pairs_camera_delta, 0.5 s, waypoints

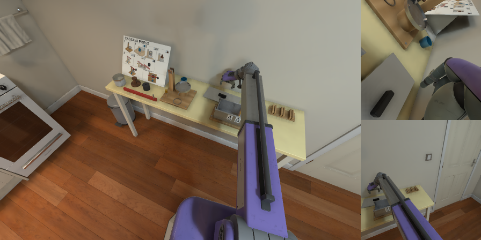R 317 -241 1044, 18 32 93, -87 -39 30, 39, tips 15 7 122, 15 87 122, 6 36 86, -9 31 77, -18 32 69. Base. Head 16 53. Camera 817, 0 -60 -80

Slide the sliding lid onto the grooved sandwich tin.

position x=-2 y=+47 z=+69 rotation rx=-0.2 ry=-0.5 rz=+0.5 grip=+4 thumb thumb_x=+0 thumb_y=-2 thumb_z=+0 index index_x=+0 index_y=+4 index_z=+0 middle middle_x=+0 middle_y=+0 middle_z=+1 ring ring_x=+0 ring_y=+0 ring_z=+0 little little_x=+0 little_y=+0 little_z=+2 | base forward=+0 left=+0 turn_left=+0.0
